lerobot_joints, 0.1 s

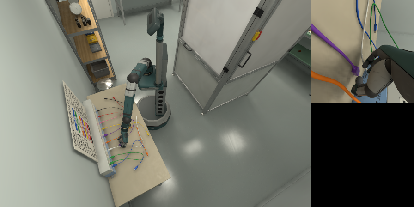R joints -74 64 77 -19 -62, 296 721 17, 66 36 -66, -48 88 0, 15, tips 17 25 106, 17 68 107, 6 43 74. Torso joints 621. Base. Camera -6 1105 1283, -2 -54 -84, -100 2 1
{"j1.pos": -73.6, "j2.pos": 64.2, "j3.pos": 76.8, "j4.pos": -19.4, "j5.pos": -62.3, "grip.pos": 16, "thumb_x.pos": 17.2, "thumb_y.pos": 25.5, "thumb_z.pos": 106.4, "index_x.pos": 17.2, "index_y.pos": 68.3, "index_z.pos": 107.2, "middle_x.pos": 6.4, "middle_y.pos": 43.3, "middle_z.pos": 74.1, "t1.pos": 620.7, "forward.pos": 0.0, "left.pos": 0.0, "turn_left.pos": 0.0}

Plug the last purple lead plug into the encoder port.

{"j1.pos": -73.7, "j2.pos": 65.7, "j3.pos": 75.9, "j4.pos": -20.1, "j5.pos": -62.3, "grip.pos": 15, "thumb_x.pos": 17.1, "thumb_y.pos": 26.7, "thumb_z.pos": 106.2, "index_x.pos": 17.0, "index_y.pos": 67.1, "index_z.pos": 106.9, "middle_x.pos": 6.4, "middle_y.pos": 43.9, "middle_z.pos": 73.4, "t1.pos": 620.7, "forward.pos": 0.1, "left.pos": 0.0, "turn_left.pos": 0.0}
